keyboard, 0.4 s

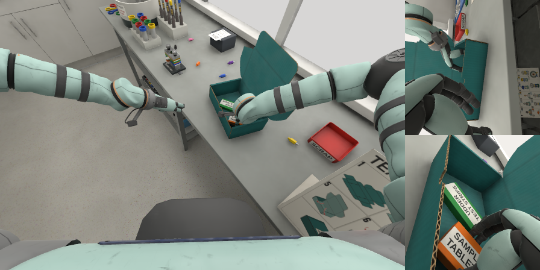R 152 535 401, 0 100 0, 28 0 96, 45, tips 12 9 104, 18 67 105, 3 66 105. L -111 466 392, 9 86 51, -100 7 6, 29, tips 12 -19 105, 18 -60 105, 3 -60 105. Base. Head -1 55. Camera 569, 0 86 51, 100 0 0

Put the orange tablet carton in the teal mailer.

R> f13 x15 L> x1
